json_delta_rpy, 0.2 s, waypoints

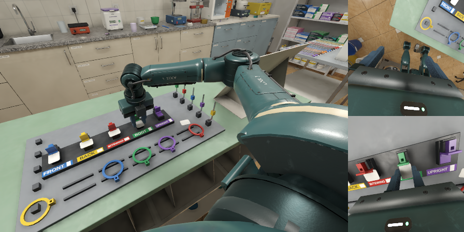R 514 -263 57, 16 -3 -99, -18 -98 0, 30. L 362 206 285, 0 0 -100, 0 -100 0, 110. Base. Head -43 40. Camera 91 -58 465, 56 -52 -64, -68 -73 0

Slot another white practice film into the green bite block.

{"right": {"position": {"x": 2.5, "y": -1.3, "z": -1.0}, "rotation": {"roll": -0.4, "pitch": -1.0, "yaw": 0.0}, "grip": 0.01}, "left": {"position": {"x": 0.2, "y": -0.2, "z": 0.1}}, "base": {"forward": 0.0, "left": -0.1, "turn_left": 0.0}, "head": {"pan": 0.1, "tilt": 0.0}}
